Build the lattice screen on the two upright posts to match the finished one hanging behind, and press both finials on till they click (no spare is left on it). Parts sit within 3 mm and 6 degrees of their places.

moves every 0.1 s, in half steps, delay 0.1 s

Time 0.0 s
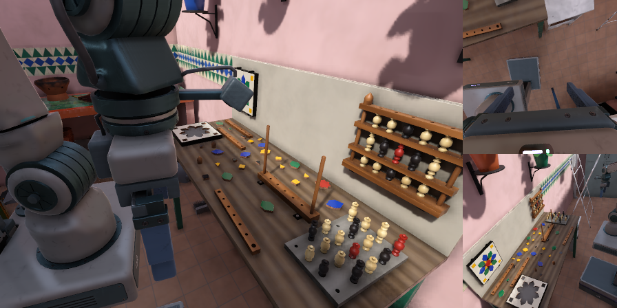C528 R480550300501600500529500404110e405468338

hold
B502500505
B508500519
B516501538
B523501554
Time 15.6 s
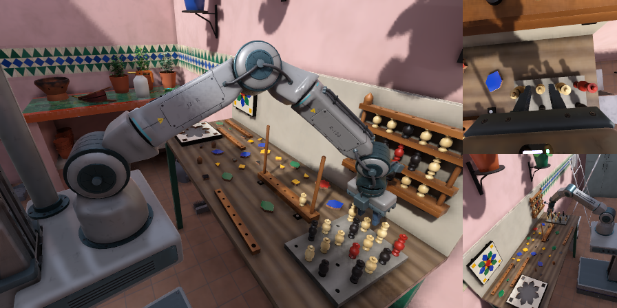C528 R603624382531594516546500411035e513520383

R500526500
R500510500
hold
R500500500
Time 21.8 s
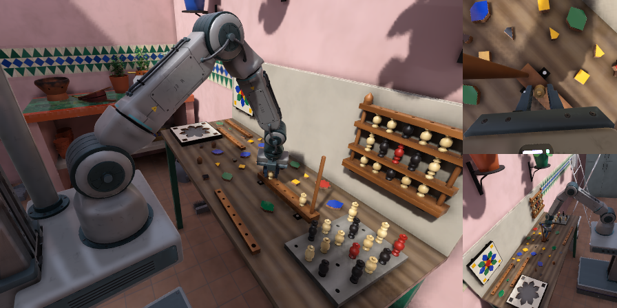C528 R540629449507594534598500479029e492504401

R496494481
R494484461
R491476435
R499472415500506500500
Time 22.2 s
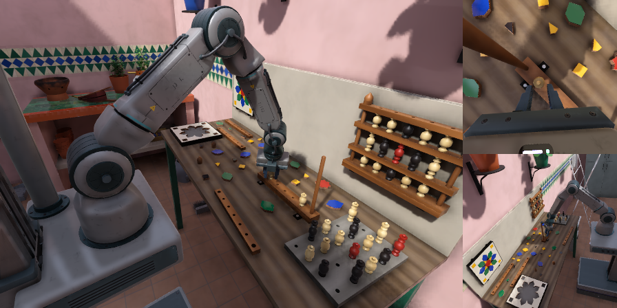C528 R540627443507594534598500479029e492502398

R513474403500518500500e496466443
R525478398500526500500e496472447
R532480397500530500500e498476449
R536480395500530502503e499480454
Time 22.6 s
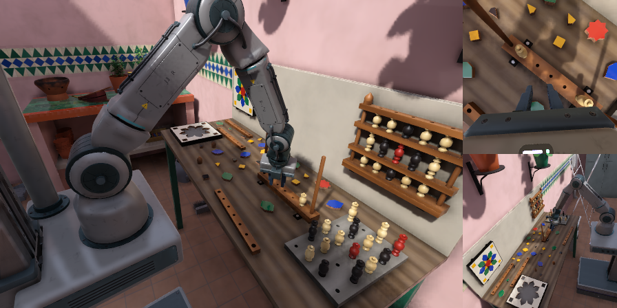C528 R543622422512594533594500465029e491494385

R537480397500530502500e499484458
R543482400500530500500e500490466
R553482405498532500500e503496474
R564482412498532500500e510504483
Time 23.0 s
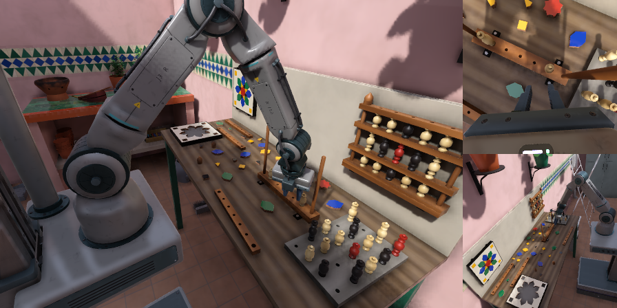C528 R552617400519594529583500445032e491491376

R575484420500532500500e517512494
R584484429500532500503
R591484438498530500500
R595484444498530500500
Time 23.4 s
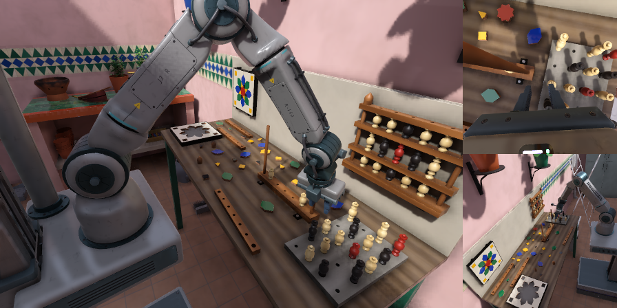C528 R569614383525594524568501427035e495493374

R594486446500530500500
R591490446500528500500
R582498447500524498500
R563504457498516498500
